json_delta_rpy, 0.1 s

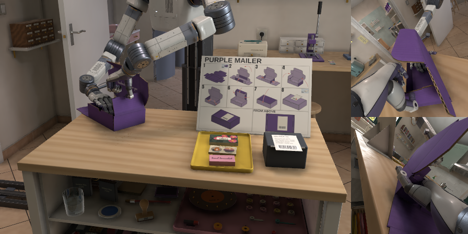R 504 33 -12, 7 53 -85, 14 83 53, 5, tips 96 77 61, 20 94 124, 3 100 127, -13 92 121, -39 126 82. L 547 193 123, -5 -15 -99, -16 98 -14, 26, tips 17 -18 106, 16 -75 108, 6 -43 74, -10 -41 66, -21 -39 60. Base. Camera 1350 1331 541, -65 -68 -34, -72 70 -1

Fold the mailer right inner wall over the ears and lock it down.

{"right": {"grip": 0.01}, "left": {"grip": 0.27}}
